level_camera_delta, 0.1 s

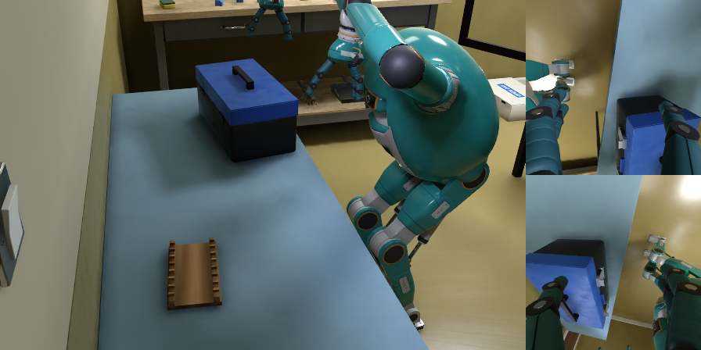R 22 551 1910, -5 94 -35, 92 19 36, 126, tips 0 -74 145, 12 73 147, -12 73 147. L 193 564 1403, -20 98 -7, -93 -21 -30, 126, tips 0 74 146, 12 -73 147, -12 -73 147. Base. Camera 788, 0 51 86, 100 0 0

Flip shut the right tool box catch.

R504503520500499495500t500500500i500500500m500500500 L500500500i500500500m500500500
